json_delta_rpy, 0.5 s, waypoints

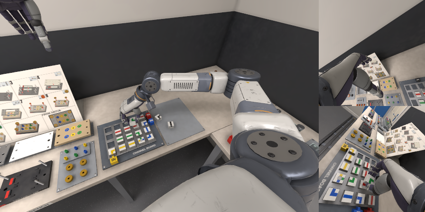R 497 -180 940, 0 0 -100, 45 89 0, 24, tips 15 27 124, 23 66 125, 6 65 126, -10 42 58, -21 41 52. L 624 -30 1295, 0 0 -100, -100 0 0, 96, tips 15 12 123, 21 -106 124, 4 -106 125, -13 -107 122, -28 -104 102. Base. Camera 114 -49 1430, 56 -42 -71, -61 -79 0

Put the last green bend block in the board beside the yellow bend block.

{"right": {"position": {"x": -13.6, "y": 115.3, "z": -12.2}, "rotation": {"roll": 0.0, "pitch": 0.0, "yaw": 11.0}, "grip": 0.10, "thumb": {"thumb_x": 0.2, "thumb_y": 7.0, "thumb_z": -1.6}, "index": {"index_x": -0.3, "index_y": -2.4, "index_z": -0.9}, "middle": {"middle_x": -0.2, "middle_y": -4.2, "middle_z": -1.3}, "ring": {"ring_x": -0.2, "ring_y": 0.2, "ring_z": -0.1}, "little": {"little_x": 0.8, "little_y": -0.7, "little_z": 0.5}}, "base": {"forward": 0.0, "left": 0.1, "turn_left": 0.0}}
